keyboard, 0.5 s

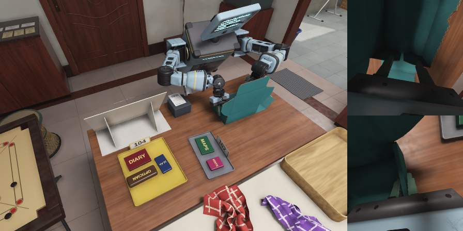R 279 877 841, 16 93 -34, -92 1 -40, 13. L 477 826 948, 0 100 0, -38 -1 93, 60. Base. Camera 916, -1 73 69, 100 2 0

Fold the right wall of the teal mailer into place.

R> a2 f28 s1 x6 L> z3
